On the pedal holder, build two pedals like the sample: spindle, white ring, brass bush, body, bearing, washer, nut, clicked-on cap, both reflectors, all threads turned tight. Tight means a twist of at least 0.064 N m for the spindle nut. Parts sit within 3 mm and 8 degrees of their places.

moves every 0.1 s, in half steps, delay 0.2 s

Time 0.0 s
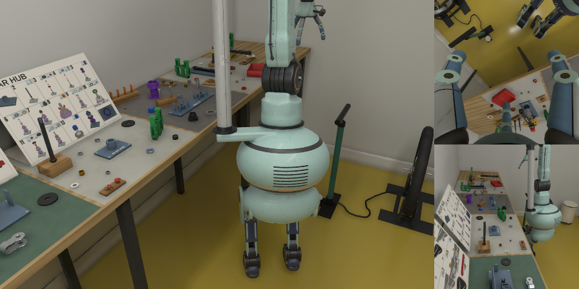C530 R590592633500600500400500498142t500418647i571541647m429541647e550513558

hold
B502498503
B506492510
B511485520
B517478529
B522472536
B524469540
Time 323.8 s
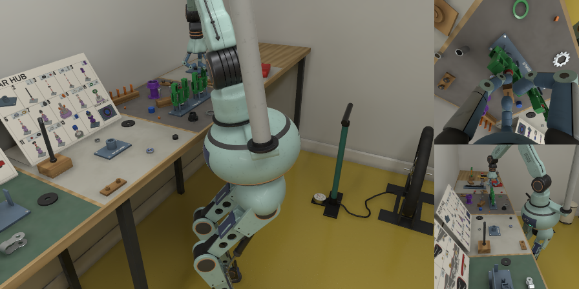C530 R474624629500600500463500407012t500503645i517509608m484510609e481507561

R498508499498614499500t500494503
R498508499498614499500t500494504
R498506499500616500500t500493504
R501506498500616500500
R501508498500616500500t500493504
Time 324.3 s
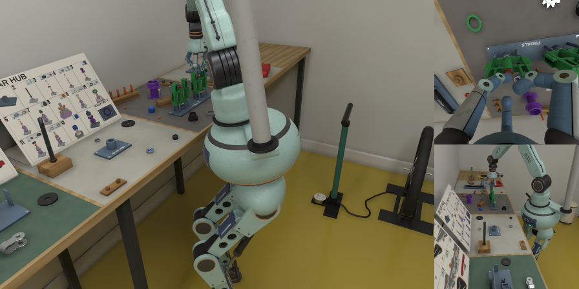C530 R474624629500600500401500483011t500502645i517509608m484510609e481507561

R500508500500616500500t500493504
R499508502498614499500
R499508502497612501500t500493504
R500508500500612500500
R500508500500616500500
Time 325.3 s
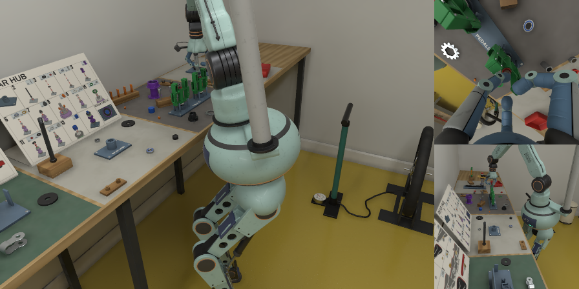C530 R474623628500600500535500594010t500500647i517509608m484510609e481507561

R500508500500614500500
R500508500500614500500
R500508500500614500500
R500508500500614500500
R500508500500616500500t500494503
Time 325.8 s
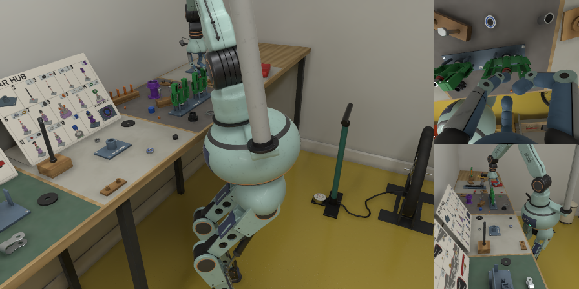C530 R474623628500600500599500517010t500500647i517509608m484510609e481507561

R500508500500614500500
R500508500500614500500
R500508500500616500500
R501506498500606500500
R502492496500566500500
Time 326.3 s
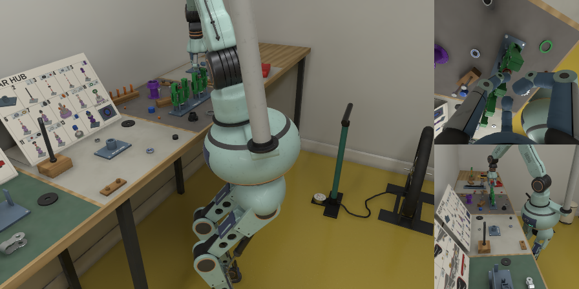C530 R474624628500600500564500423010t500500647i517509608m484510609e481507561

R503480495498528499500
R503482495t500498500
Rt500504498
Rt500505497
Rt500505498
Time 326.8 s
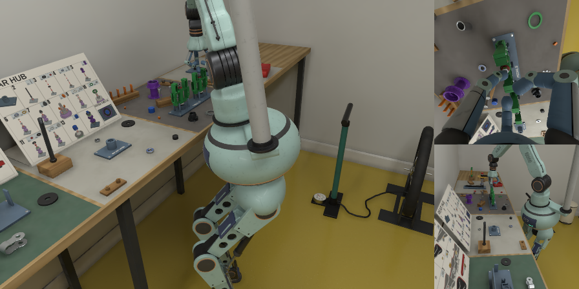C530 R474621627500600500528500404013t500494649i517509608m484510609e482506559

R499500502500492500500
R499500502502454501500
R499500502500412500500
R499502502500394500500
R498502504500388500500
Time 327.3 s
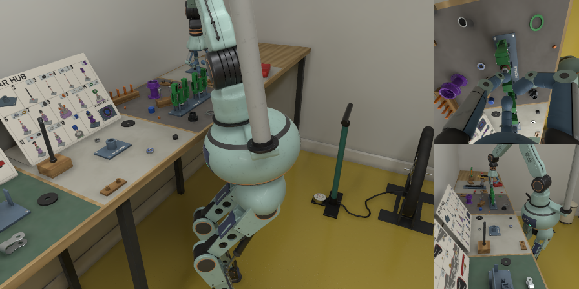C530 R474621628500600500550500413010t500500647i517509608m484510609e481506559

R498502504500388500500
R499502502499388502500
R499502502499388502500
R502500501500390500500
R500500500500388500500
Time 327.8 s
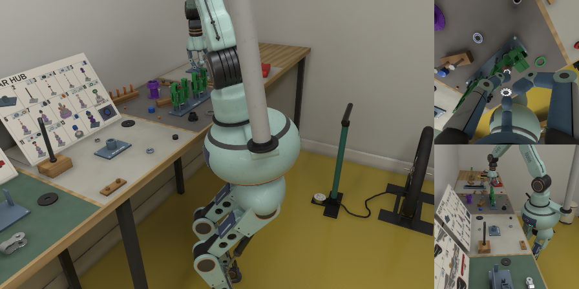C530 R474621628500600500600500499010t500500647i517509608m484510609e481506560

R500500500500388500500
R500500500500390500500
R500500500500388500500
R500500500500388500500
R500500500499390502500
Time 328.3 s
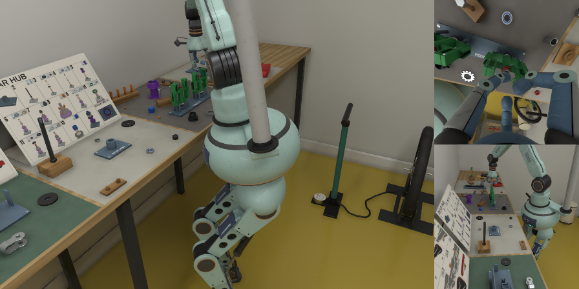C530 R474621628500600500551500586010t500500647i517509608m484510609e481506560

R500500500499388502500
R500500500500388500500
R500500500500388500500
R500500500500388500500
R500502500500390500500
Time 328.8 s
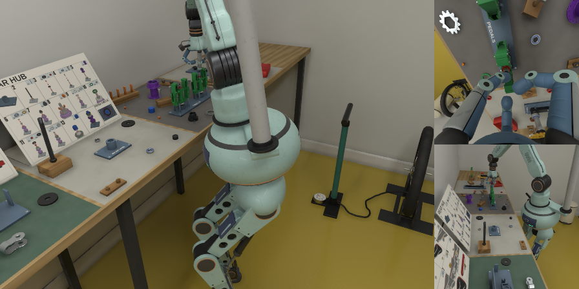C530 R474621628500600500451500587010t500500647i517509608m484510609e481506560

R500500500500390500500
R500500500500388500500
R500500500500388500500
R500500500500388500500
R500500500500390500500
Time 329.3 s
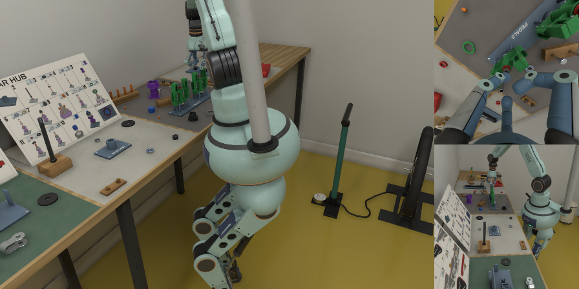C530 R474621628500600500400500501010t500500647i517509608m484510609e481506560

R500500500500390500500
R500502500500388500500
R500508500500388500500
R500514500500396500500
R501518503500434500500
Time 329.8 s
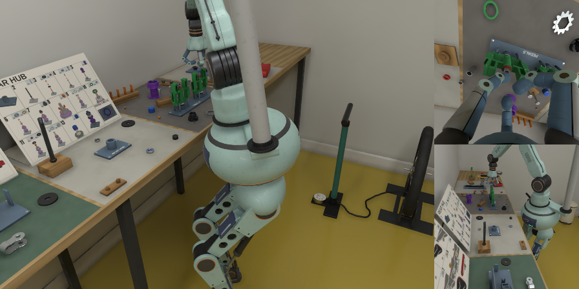C530 R474621628500600500448500414010t500500647i517509608m484510609e481507560

R501516507
hold
R502508501500500500500t500497502
Rt500495503
R500506500t500494503
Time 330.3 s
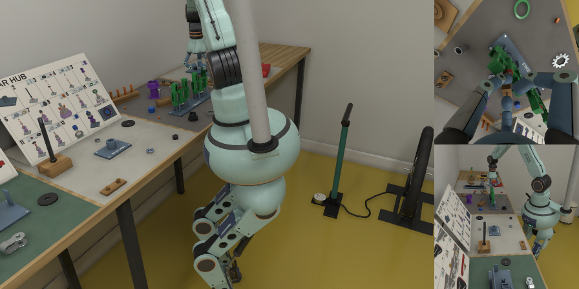C530 R474624629500600500486500401012t500504645i517509608m484510609e481508562

R500506500500510500500t500493504
R500506496500548500500t500493504
R499506493500588500500t500492504
R499506493500608500500t500492505
R499506497498614499500t500492504
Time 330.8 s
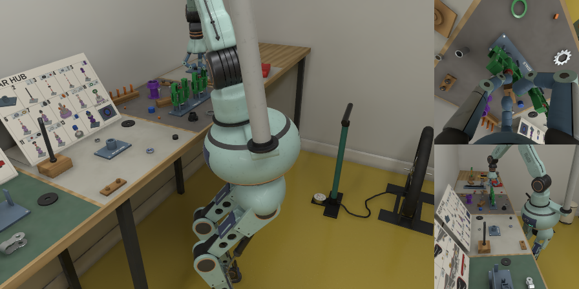C530 R474624629500600500463500407011t500503645i517509608m484510609e481507561

R500508500498616499500t500492504
R500508500500614500500t500493504
R501508498500614500500
R500508500498616499500t500493505
R500508500498616499500t500493504
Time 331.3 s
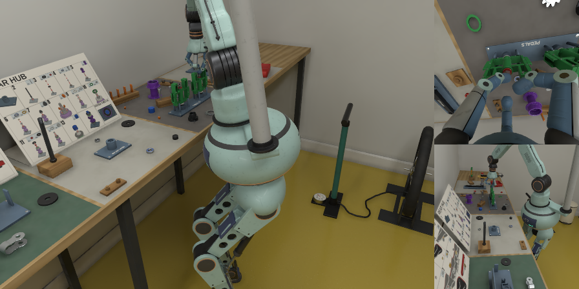C530 R474624628500600501401500484010t500501646i517509608m484510609e481507561

R500508500500612500500t500492504
R500510500500614500500
R500510500498614499500
R500508500498614499500
R500508500500614500500
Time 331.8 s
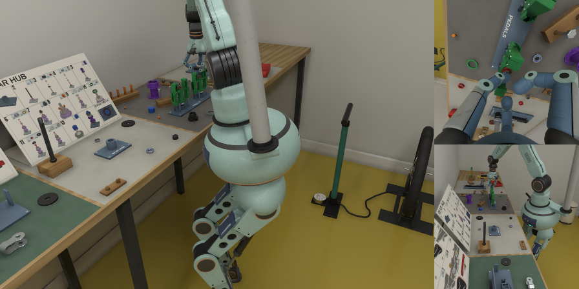C530 R474624628500600501437499578010t500500646i517509608m484510609e481507561

R500508500500614500500
R500508500500614500500
R500508500500614500500t500492504
R500508500500614500500
R500508500499614502500
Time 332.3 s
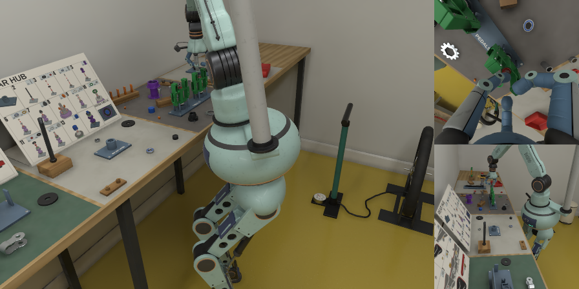C530 R474624628500600500535499594010t500500646i517509608m484510609e481507561

R500508500500614500500
R500508500500616500500
R498508499500614500500t500493504
R500508500500614500500
R500508500500614500500
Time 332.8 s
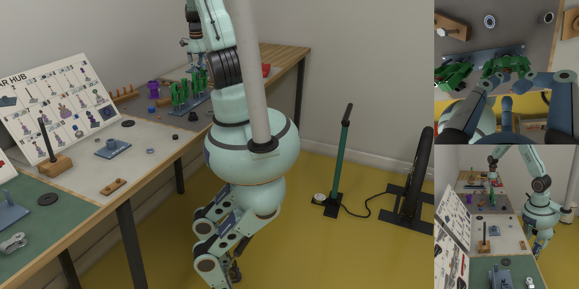C530 R474624628500600500599500516010t500500646i517509608m484510609e481507561

R500508500500614500500
R500508500500614500500
R500508500500614500500
R500506500500606500500
R502492496500568500500
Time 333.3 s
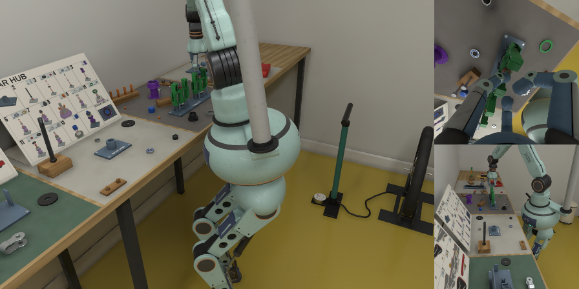C530 R474624628500600500564500423010t500500647i517509608m484510609e481507561

R501480494t500493504
R500482496t500498501
Rt500505497
Rt500506496
Rt500505497
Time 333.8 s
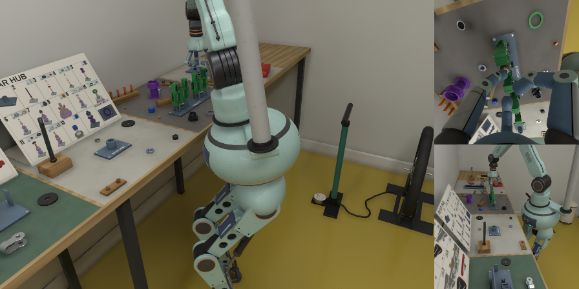C530 R474621627500600500529501404014t500494650i517509608m484510609e481506559

R500500500500494500500
R500500500500454500500
R501500503500412500500
R500502504500394500500
R498502504500390500500
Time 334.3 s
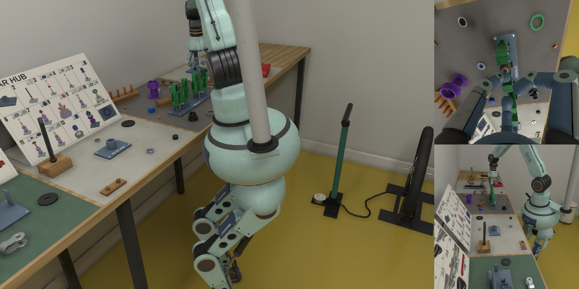C530 R474621627500600500550500414010t500500647i517509608m484510609e482506559

R498502504500388500500
R499502502500388500500
R500502500500388500500
R500500500500390500500
R500500500500388500500
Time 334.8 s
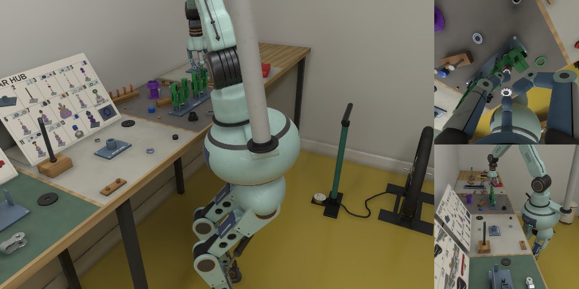C530 R474621628500600500600500499010t500500647i517509608m484510609e481506560

R500500500500388500500
R500500500499388502500
R500500500499388502500
R500500500500388500500
R500500500500390500500
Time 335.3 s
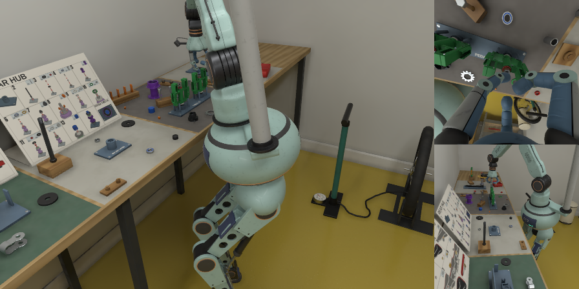C530 R474621628500600500551500586010t500500647i517509608m484510609e481506560

R500500500500388500500
R500500500500390500500
R500500500500388500500
R500500500500388500500
R500500500500390500500
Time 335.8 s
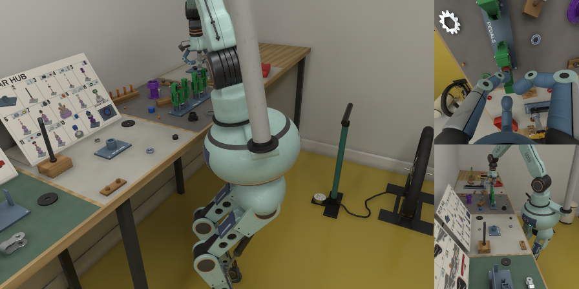C530 R474621628500600500451500587010t500500647i517509608m484510609e481506560

R500502500500390500500
R500500500500388500500
R500500500500388500500
R500500500500388500500
R500500500500388500500
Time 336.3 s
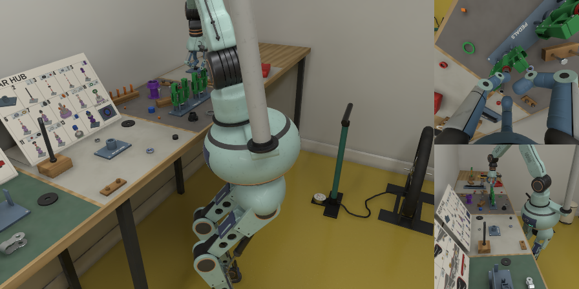C530 R474621628500600500400500502010t500500647i517509608m484510609e481506560

R500500500500388500500
R500502500500388500500
R500508500500388500500
R500514500500396500500
R500516504500436500500
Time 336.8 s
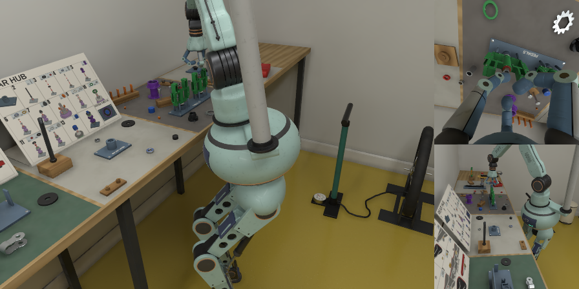C530 R474622628500600500448500414010t500500647i517509608m484510609e481507560

R501516507500476500500
R502510505
hold
Rt500496503
hold
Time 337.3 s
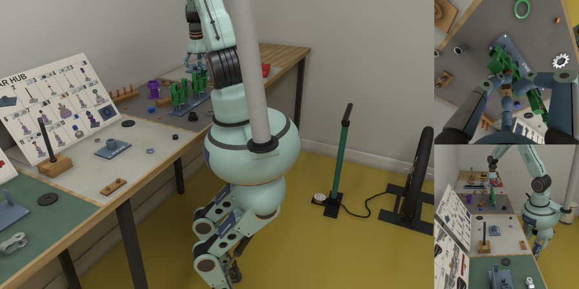C530 R474624629500600500486500401012t500503645i517509608m484510609e481508562

R501506498500508500500t500495503
R500506496500548500500t500494504
R499506493500590500500t500493504
R499506493500608500500
R499508497498614499500t500493504
R500508500498616499500t500492504
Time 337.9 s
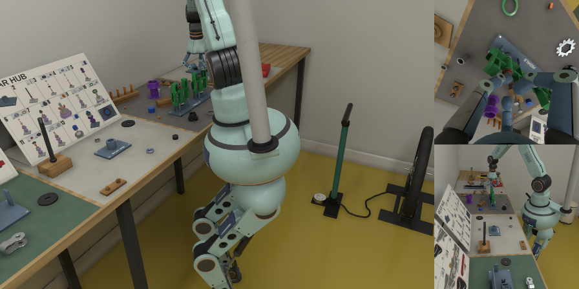C530 R474624629500600501446500416011t500503645i517509608m484510609e481507561

R500508500498614499500
R501508498500614500500t500492505
R501508498500614500500t500492505
R500508500498614499500
R500508500498614499500t500492504
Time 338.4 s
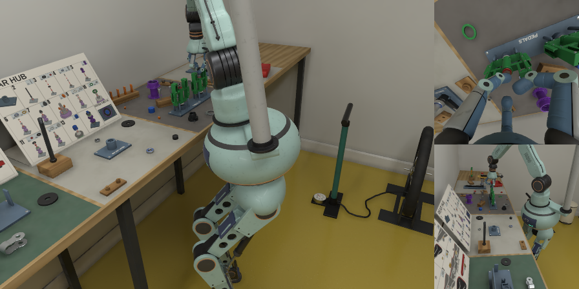C530 R474624628500600501400500505010t500501646i517509608m484510609e481507561

R500510500498614499500t500492504
R500510500500616500500
R500508500500614500500t500492504
R500508500498614499500
R500510500497614501500t500492504
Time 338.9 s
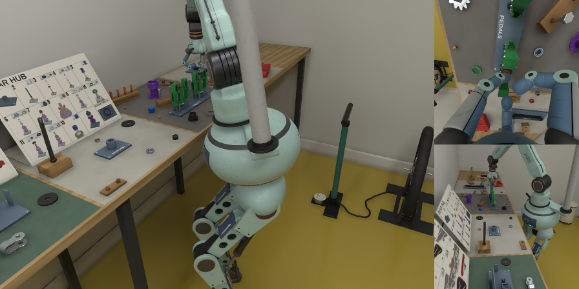C530 R474624628500600501454499589010t500501646i517509608m484510609e481507561

R500510500500614500500t500492504
R499510497500614500500
R498510499500616500500
R500508500500616500500
R500508500500612500500
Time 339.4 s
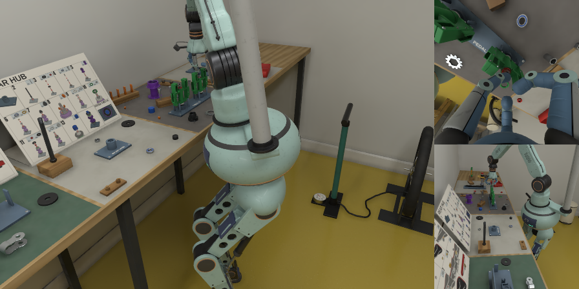C530 R474624628500600500554500584010t500501646i517509608m484510609e481507561

R500510500500614500500
R500510500500614500500
R500508500500616500500
R500508500500616500500
R500508500500616500500
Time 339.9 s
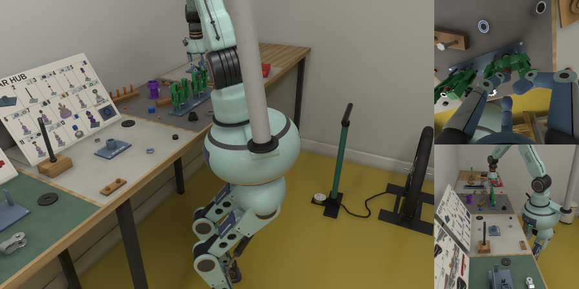C530 R474624628500600500600500496010t500501646i517509608m484510609e481507561

R500510500500612500500
R500510500500612500500
R500506500500606500500t500491505
R501494498500568500500
R503478495
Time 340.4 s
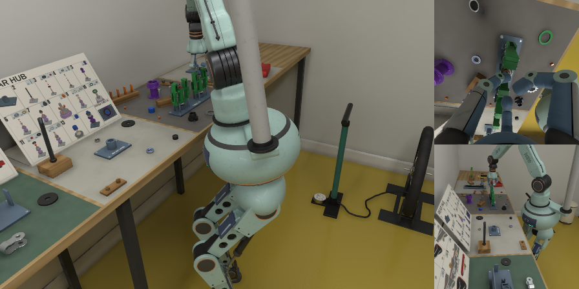C530 R474624628500600500548500412010t500500646i517509608m484510609e481507561

R501460498500506500500
R498450504t500504497
R497468505t500507496
R499490502t500507496
hold
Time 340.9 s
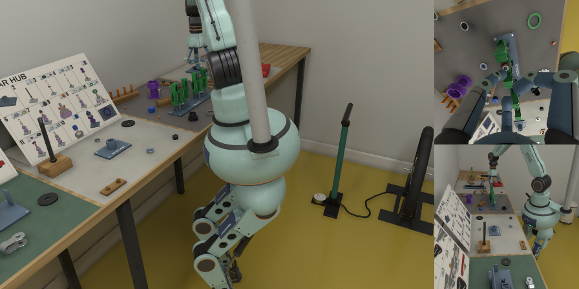C530 R474615628500600500528500404013t500494650i517509608m484510609e482504557

hold
R492486488500492500500
R482474472500484500500
R472476452500474500500
R465486437500466500500
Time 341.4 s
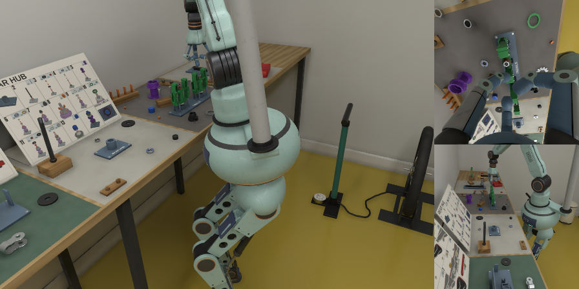C530 R472612625500600500534500406010t500499647i517509608m484510609e482503553

R458500425500460500500
R454510419498456499500
R455514422498458499500
R458514428500462500500
R465512442499468502500
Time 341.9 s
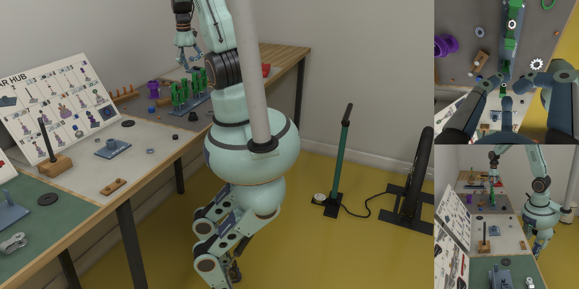C530 R461612606500600500566500425010t500500647i517509608m484510609e479498539

R475508458499476502500
R487506476497486501500
hold
R500500500500500500500
hold
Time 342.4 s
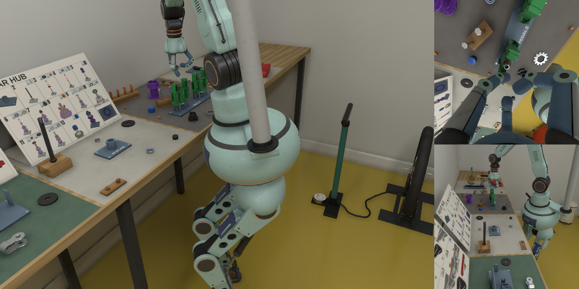C530 R455615596500600500579500438010t500500647i517509608m484510609e479496534

hold
R499508502500458500500
R499516502500414500500
R500518500500398500500
R500518500500394500500
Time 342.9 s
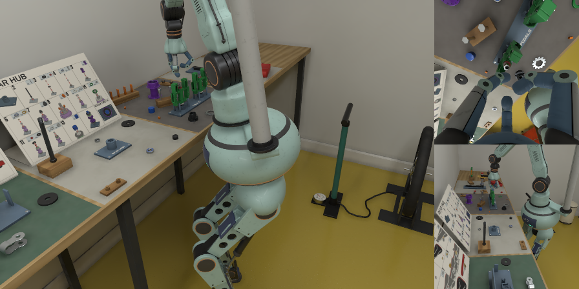C530 R455616596500600500594500465010t500500647i517509608m484510609e478497535

R500518500500394500500
R500518500500394500500
R500510500499396502500
R500504500499394502500
R502500501500396500500
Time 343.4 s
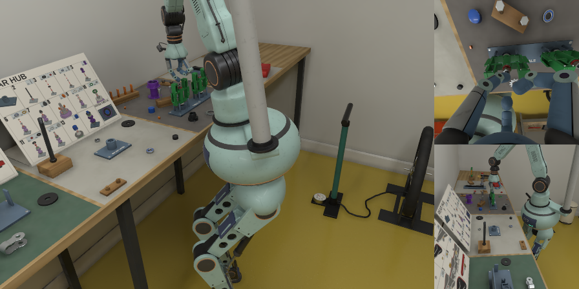C530 R455620596500600500581500559010t500500647i517509608m484510609e477498537

R502500501500396500500
R500500500500396500500
R500500500500396500500
R500500500500396500500
R500500500500396500500
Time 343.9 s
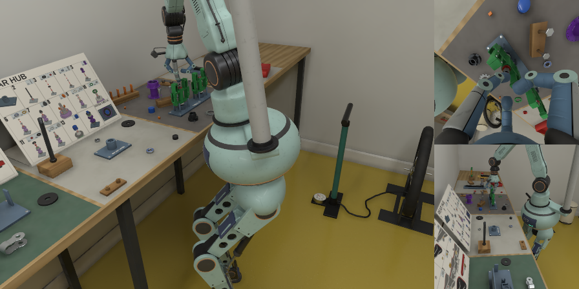C530 R455620596500600500496500600010t500500647i517509608m484510609e477498538

R500500500500396500500
R500500500500394500500
R500500500500394500500
R500500500500394500500
R500500500500396500500
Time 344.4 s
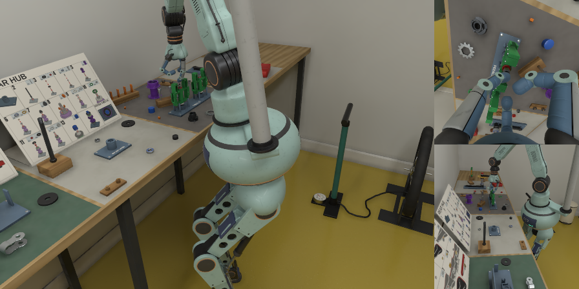C530 R455620596500600500414500552010t500500647i517509608m484510609e477498538

R500500500500394500500
R500500500500396500500
R500500500500396500500
R500500500500396500500
R500500500500394500500
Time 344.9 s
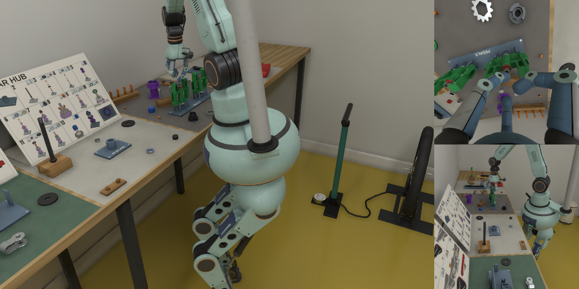C530 R455620596500600500409500458010t500500647i517509608m484510609e477498538

R500500500500394500500
R500500500500394500500
R500508500500396500500
R500514500500402500500
R498518504500440500500
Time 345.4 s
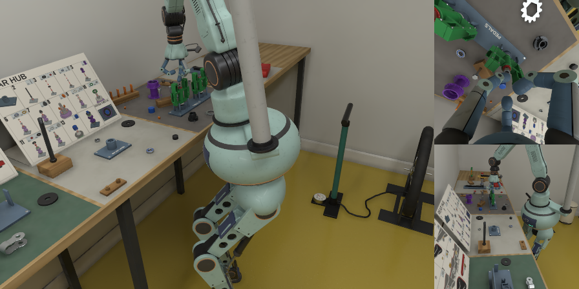C530 R455621596500600500485500401010t500500647i517509608m484510609e477498538

R499516506500478500500
R500510504
hold
hold
R502506496500544500500t500495504
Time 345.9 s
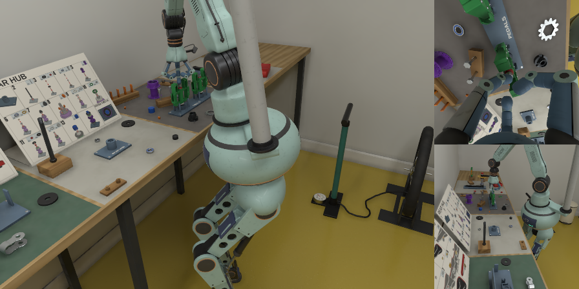C530 R455623597500600500513500401012t500504644i517509608m484510609e476499540

R502506492500588500500t500494504
R501504494500606500500t500493505
R501506498501606498500t500491505
R500506500501608498500t500491505
R500506500500606500500t500490505
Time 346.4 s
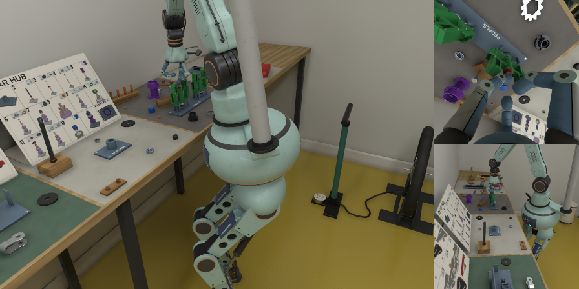C530 R455623596500600500446500416012t500504645i517509608m484510609e476499539

R501508498498608499500t500490505
R501508498498608499500
R500508500500606500500t500491505
R500508500500608500500t500491505
R500508500498608499500
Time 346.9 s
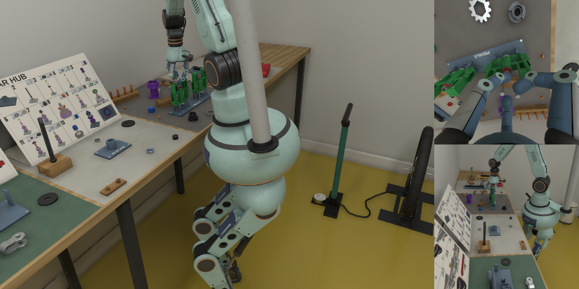C530 R455623596500600501400500498010t500501646i517509608m484510609e476499539

R500508500498606499500
R500510500498608499500
R501510498500608500500
R501510498500608500500
R498510499498606499500
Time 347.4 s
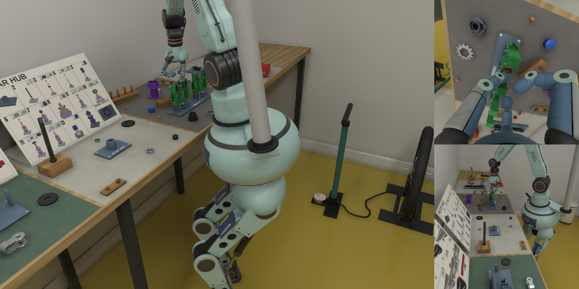C530 R455623596500600500443499582010t500500647i517509608m484510609e476499539

R500510500498606499500
R500510500500606500500
R500510500500606500500
R500508500500608500500
R500508500500606500500
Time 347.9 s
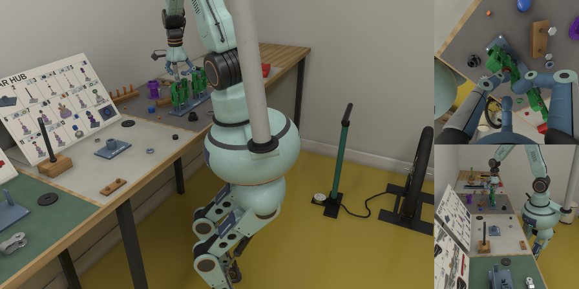C530 R455623596500600500536500593010t500500647i517509608m484510609e476499539

R500510500500606500500
R500510500500606500500
R500508500500608500500
R500508500500608500500
R500508500500606500500
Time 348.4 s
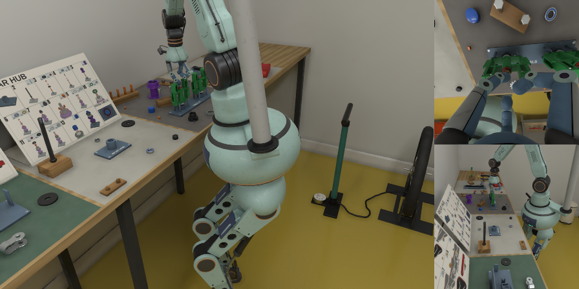C530 R455623596500600500598500522010t500500647i517509608m484510609e476499539

R500508500500608500500
R500508500500608500500
R499508502500606500500
R500506500501600498500
R502492496501564498500
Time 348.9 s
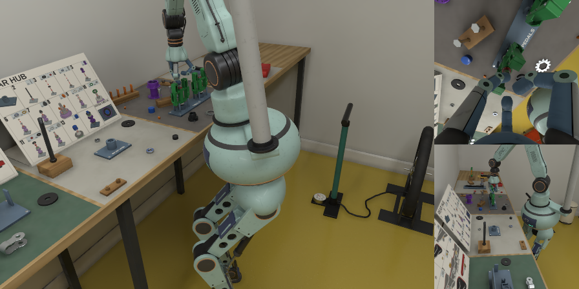C530 R455623596499600500573500431010t500500647i517509608m484510609e476499539

R503480495500526500500
R503484497t500499501
R501492498t500506497
R500498500t500507496
hold
